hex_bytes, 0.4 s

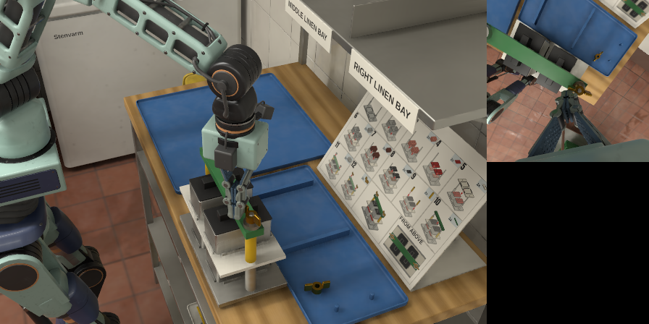R -13 736 762, 0 100 0, 93 0 -38, 0. Base. Camera 970, 0 64 77, 100 0 0

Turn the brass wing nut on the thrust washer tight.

959A148088057EA6DDFDC800800800
